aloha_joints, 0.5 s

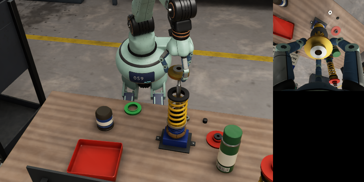R joints -22 18 64 -4 88 -58, 486 182 402, -1 0 -100, 18 98 0, 73, tips 0 -44 146, 38 21 146, -40 23 146. Torso joints 166. Base. Camera 1410 129 1097, -75 -9 -65, -8 100 -4
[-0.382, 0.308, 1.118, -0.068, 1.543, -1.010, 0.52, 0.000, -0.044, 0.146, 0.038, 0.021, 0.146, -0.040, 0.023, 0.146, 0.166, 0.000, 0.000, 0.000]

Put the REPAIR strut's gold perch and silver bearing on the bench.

[-0.265, 0.195, 1.262, -0.048, 1.506, -1.123, 0.41, 0.000, -0.027, 0.142, 0.017, 0.009, 0.141, -0.020, 0.011, 0.141, 0.166, 0.000, 0.000, 0.000]
